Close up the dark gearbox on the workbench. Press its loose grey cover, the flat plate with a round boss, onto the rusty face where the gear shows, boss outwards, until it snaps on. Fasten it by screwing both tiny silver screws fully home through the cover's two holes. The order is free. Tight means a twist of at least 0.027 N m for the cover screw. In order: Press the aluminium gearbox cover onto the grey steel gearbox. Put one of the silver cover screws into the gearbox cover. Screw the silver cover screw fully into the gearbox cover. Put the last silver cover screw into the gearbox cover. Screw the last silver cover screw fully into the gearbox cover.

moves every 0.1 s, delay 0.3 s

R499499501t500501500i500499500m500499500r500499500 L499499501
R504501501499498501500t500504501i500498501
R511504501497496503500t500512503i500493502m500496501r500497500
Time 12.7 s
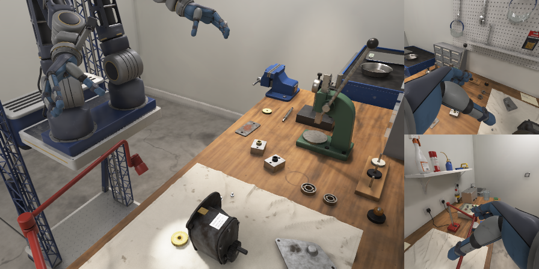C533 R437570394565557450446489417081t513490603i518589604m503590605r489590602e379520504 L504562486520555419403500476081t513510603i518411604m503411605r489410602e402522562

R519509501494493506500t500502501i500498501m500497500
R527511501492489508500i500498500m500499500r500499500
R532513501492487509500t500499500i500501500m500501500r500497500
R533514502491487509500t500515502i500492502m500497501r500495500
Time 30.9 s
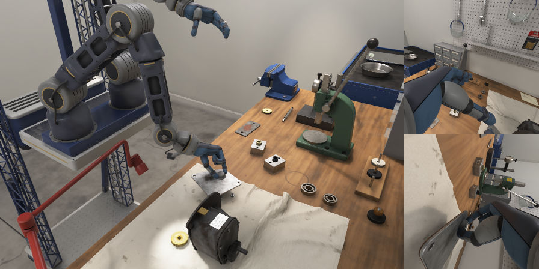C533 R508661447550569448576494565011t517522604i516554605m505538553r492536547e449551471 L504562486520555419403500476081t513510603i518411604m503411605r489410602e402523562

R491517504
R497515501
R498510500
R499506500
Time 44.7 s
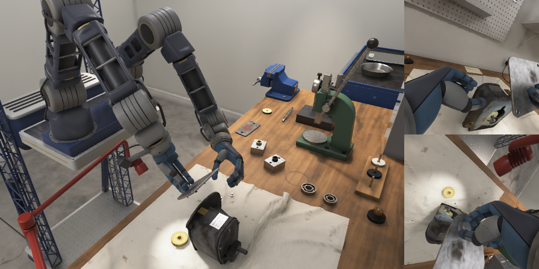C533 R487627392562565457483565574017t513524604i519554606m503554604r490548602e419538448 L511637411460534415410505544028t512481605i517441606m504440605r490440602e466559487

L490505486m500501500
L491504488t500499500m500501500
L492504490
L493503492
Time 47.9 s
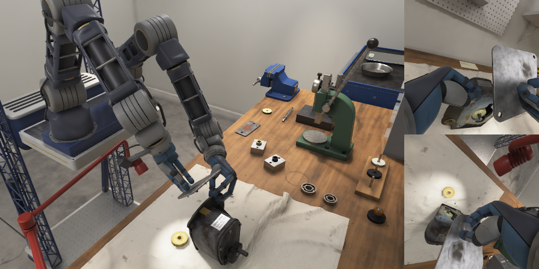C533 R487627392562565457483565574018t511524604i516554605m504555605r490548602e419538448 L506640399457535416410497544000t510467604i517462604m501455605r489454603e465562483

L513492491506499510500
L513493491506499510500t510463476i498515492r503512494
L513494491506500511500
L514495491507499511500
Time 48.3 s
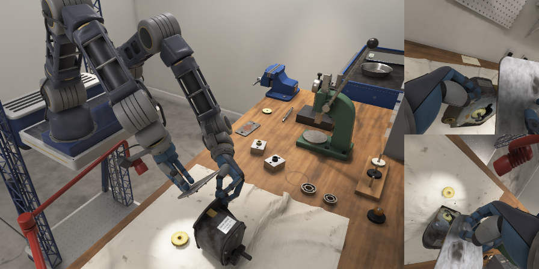C533 R487627392562565457483565574018t511524604i516554605m504555605r490548602e419538448 L511637395453536420412481544000t510467604i517462604m501455605r488454603e468562485

L515496491507499510500
Rt505527489m500491496 L515497491507499510500
L514499492507499510500
L512500493506499509500
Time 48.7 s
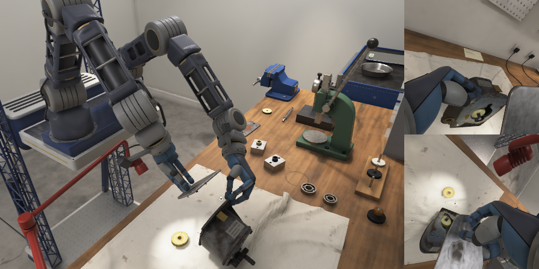C533 R487627392562565457483565574018t511524604i516554605m504555605r490548602e419538448 L517636391447536423416465541000t510467604i517462604m501455605r488454603e472565486

L511501494506500509500
L510501495505500508500
L509502496505499507500t510463476i498514493r503513493
L507502497504499505500
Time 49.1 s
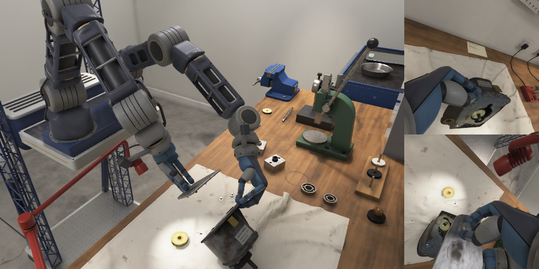C533 R487627392562565457483565574018t512524604i516554605m504555605r490548602e419538448 L522635387442535426422450537000t510467604i517462604m501455605r488454603e474573482

L505503498504500504500
L503503500503500504500
L501503501
hold
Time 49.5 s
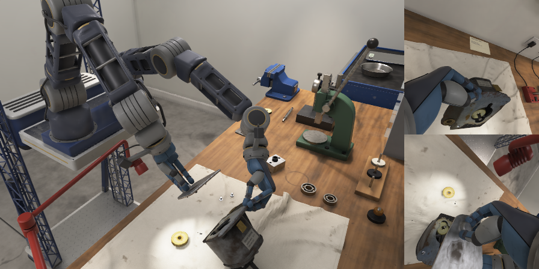C533 R487627392562565457483565574018t512524604i516554605m504555605r490548602e419538448 L526635385440535428426443534000t511467604i518462604m501455605r490455603e475580480

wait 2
L498504502
L498507501
L499509500
L500511499i498512493m503512493r501511493
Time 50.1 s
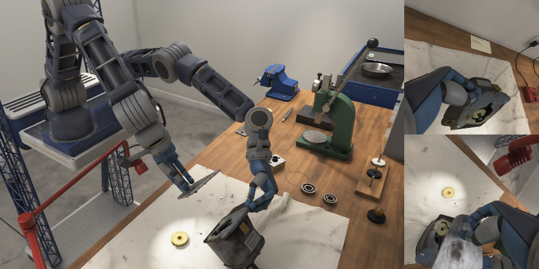C533 R487627392562565457483565574018t512524604i516554605m504555605r490548602e419538448 L527635384440534428426441533000t511467604i518463604m501455605r490455603e476582480

L501513498501501500500
L501514498t507462476i497519489m502510495r500505497
L500514498
L498514499502501500500
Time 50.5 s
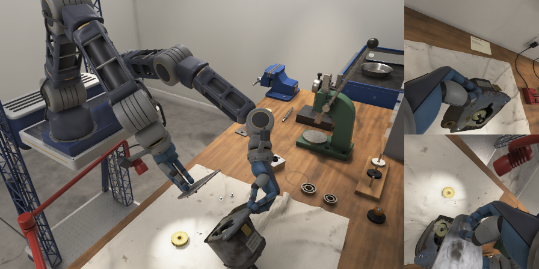C533 R487627392562565457483565574018t512524604i516554605m504555605r490548602e419538448 L528636383440534427426442534000t513467604i518462604m504456604r490456602e477586480

hold
L495513501
hold
hold
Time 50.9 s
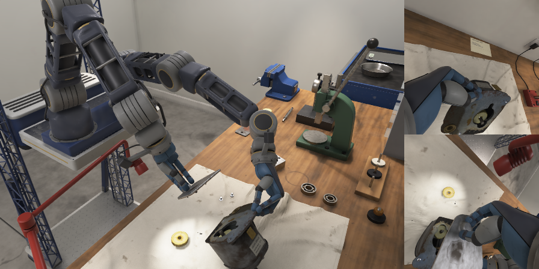C533 R487627392562565457483565574018t512524604i516554605m504555605r490548602e419538447 L530636382440534427426442534000t513467604i518462604m501457604r490457601e478589479

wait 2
R503504499501499500500
R508510496e512510494
R514516493502499500500e519516492
R518520491502499500500
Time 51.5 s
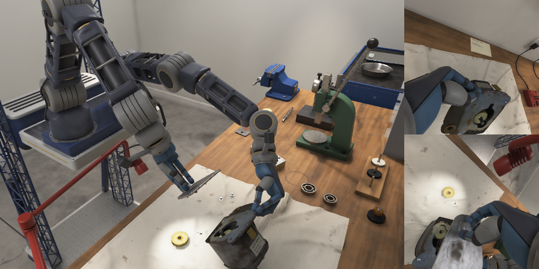C533 R487627392563565457483565574018t512524604i516554605m504555605r490548602e420539447 L530636382440534427426442534000t513467604i518462604m501457604r490457601e479589479

R520523490502500500500
R519522491502500500500
R516518492502499500500
R513514493
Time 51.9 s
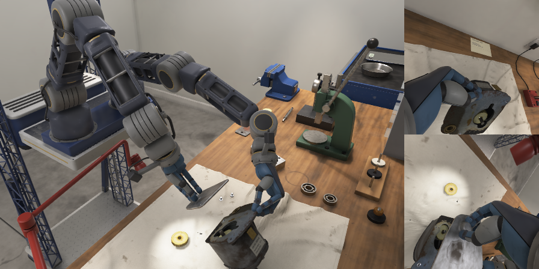C533 R494636388563567460482562576018t512524604i516554606m504555605r490548602e428548442 L530636382440534427426442534000t513467604i518462604m501457604r490457601e479589479

R511512494e514516497
R509510495e513514499
R506507496
R504504497
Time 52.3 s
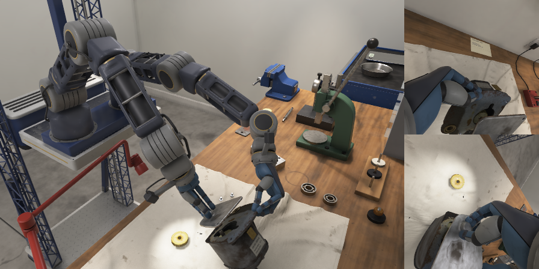C533 R501644385563568462481560578018t512524604i516554606m504555605r490548602e434556438 L530636382440534427426442534000t513467604i518462604m501457604r490457601e479589479

R502502499
R500499500
hold
hold
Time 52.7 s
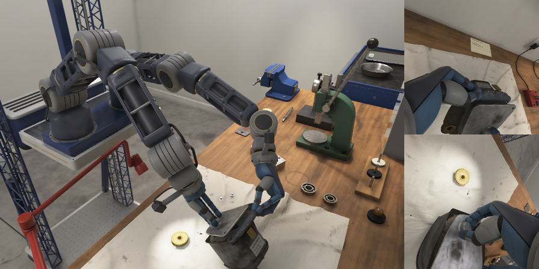C533 R504647383563568462481560577018t512524604i516554606m504554605r490548602e437560437 L530636382440534427426442534000t513467604i518462604m501457604r490457601e479589479

R499500500499497498500
R499502499498495497500
R499502498
R500501499
R501501500
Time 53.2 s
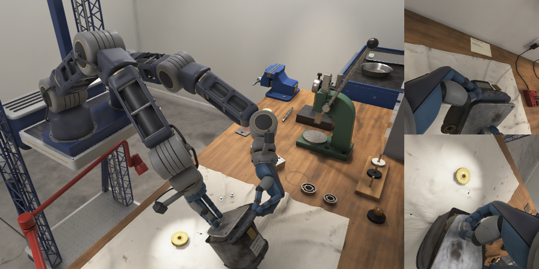C533 R504647382565567464480561576018t512524604i516554606m504554605r490548602e436560436 L530636382440534427426442534000t513467604i518462604m501457604r490457601e479589479

hold
R500499500
hold
hold
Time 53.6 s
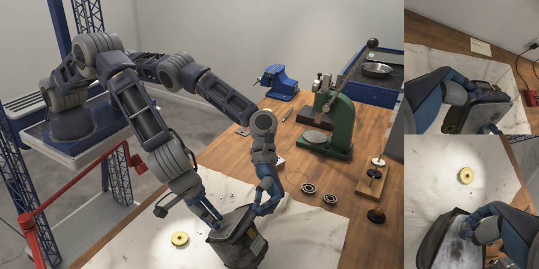C533 R505649382566566464479562576018t512524604i516554606m504555605r490548602e436561435 L530636382440534427426442534000t513467604i518462604m501457604r490457601e479589479

R499499501500499500500
hold
R500500501
R501500500
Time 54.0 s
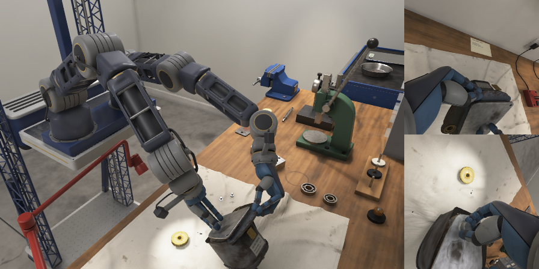C533 R505649382566566464479562576018t512524604i516554606m504555605r490548602e436561435 L530636382440534427426442534000t513467604i518462604m501457604r490457601e479589479

R501500500
R500500500
hold
R500499500
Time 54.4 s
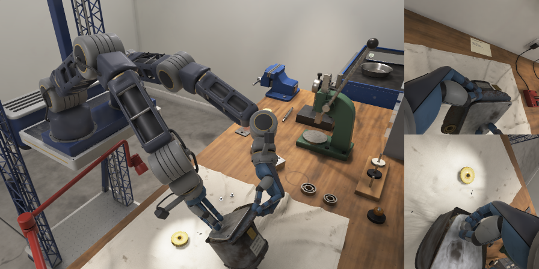C533 R505649382566566465478562575018t512524604i516554606m504554605r490548602e437562435 L530636382440534427426442534000t513467604i518462604m501457604r490457601e479589479

hold
hold
R499499500499500500500
hold
